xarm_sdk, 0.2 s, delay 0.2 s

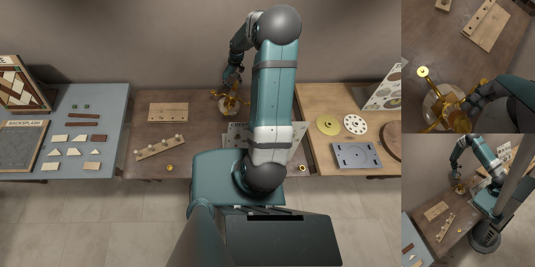R 581 -23 266, -9 -60 -80, 12 79 -60, 44, tips 15 17 125, 24 76 125, 6 76 125. Base. Head 0 69. Camera -4 173 988, 36 0 -93, 0 -100 0
arm.set_servo_cartesian([581.3, -23.4, 266.4, -143.0, 0.2, 171.5])
arm.set_gripper_position(387)
arm.move_thumb(15.4, 17.4, 124.7)
arm.move_index(23.9, 76.0, 125.5)
arm.move_middle(6.2, 76.2, 125.3)
base.move(0.0, 0.0, 0.0)
head.move(0.0, 68.7)

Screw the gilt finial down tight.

arm.set_servo_cartesian([578.5, -25.3, 266.8, -143.2, -0.2, 223.0])
arm.set_gripper_position(391)
arm.move_thumb(15.4, 17.1, 124.9)
arm.move_index(23.7, 76.3, 125.7)
arm.move_middle(6.1, 76.2, 125.3)
base.move(0.1, 0.0, 0.0)
head.move(0.0, 68.6)
